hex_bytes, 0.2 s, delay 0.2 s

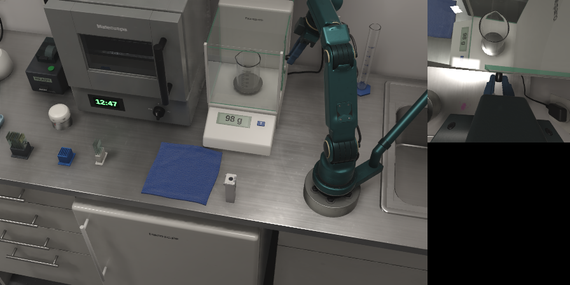R 184 1097 1213, -35 93 14, 21 -7 98, 15. Camera 1299, -3 77 64, 100 3 0

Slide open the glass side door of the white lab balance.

7F8839802800800800DC2
